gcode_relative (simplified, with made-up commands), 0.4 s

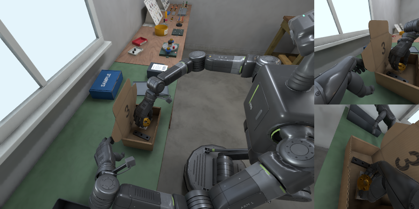R 572 43 829, 1 1 -100, 44 90 1, 49, tips 15 13 124, 21 77 125, 4 78 125, -13 71 122, -28 74 109. L 623 254 910, -2 -58 -82, -79 51 -34, 52, tips 15 -14 124, 21 -81 125, 4 -81 125, -13 -81 122, -27 -83 109. Base. Camera 389 470 1489, 17 -64 -74, -97 -26 0

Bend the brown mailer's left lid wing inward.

T1 G91 G1 X-0.4 Y0.0 Z0.0 A0.0 B0.0 C0.0 S33.6
T1 M100 (thumb) -0.1 -1.0 0.1
T2 G91 G1 X-40.1 Y-26.5 Z1.6 A6.5 B-4.4 C8.1 S51.9
